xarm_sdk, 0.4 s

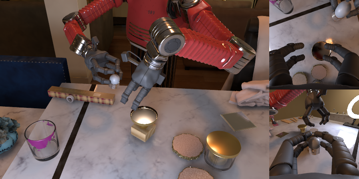R 500 290 194, 2 99 -14, 100 -2 2, 5, tips 18 -13 143, 18 8 142, -18 24 146, -18 -23 147. L 523 429 180, 15 -33 -93, -91 -41 0, 50, tips 18 33 132, 18 -33 132, -18 -33 132, -18 32 132. Camera 895 859 610, -54 -62 -57, -76 65 1
right.set_servo_cartesian([500.0, 289.9, 194.5, 170.6, -82.0, 98.1])
right.set_gripper_position(33)
right.move_thumb(18.4, -12.6, 143.5)
right.move_index(18.4, 8.3, 142.1)
right.move_middle(-18.4, 23.6, 146.4)
right.move_ring(-18.4, -23.4, 146.6)
left.set_servo_cartesian([522.6, 428.6, 180.0, 179.9, -21.4, -65.5])
left.set_gripper_position(334)
left.move_thumb(18.4, 32.6, 132.1)
left.move_index(18.4, -33.0, 132.2)
left.move_middle(-18.4, -33.1, 131.7)
left.move_ring(-18.4, 32.5, 132.0)

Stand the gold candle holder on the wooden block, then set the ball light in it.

right.set_servo_cartesian([472.6, 356.1, 180.4, 164.2, -88.5, 92.2])
right.set_gripper_position(34)
right.move_thumb(18.4, -12.5, 143.4)
right.move_index(18.4, 8.0, 142.2)
right.move_middle(-18.4, 8.4, 142.2)
right.move_ring(-18.4, -8.4, 142.2)
left.set_servo_cartesian([522.7, 524.5, 197.9, 180.1, -20.9, -60.0])
left.set_gripper_position(337)
left.move_thumb(18.4, 33.0, 132.6)
left.move_index(18.4, -33.0, 132.1)
left.move_middle(-18.4, -33.2, 131.6)
left.move_ring(-18.4, 32.3, 131.8)
